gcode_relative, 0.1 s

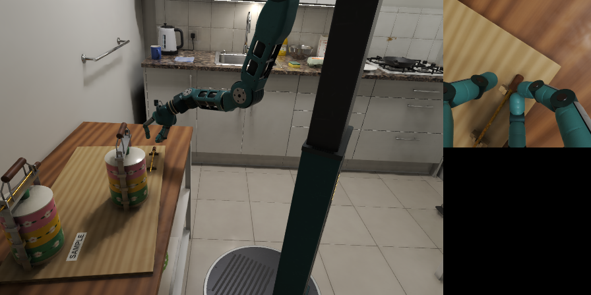R 554 2 76, 37 8 -93, -75 -57 -35, 19, tips 0 -35 152, 8 5 153, -7 4 153. Base. Camera -197 875 652, 40 -79 -48, -88 -47 5

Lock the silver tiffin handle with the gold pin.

G91 G1 X-0.8 Y-0.7 Z-4.8 A-0.2 B3.0 C0.0 S17.8
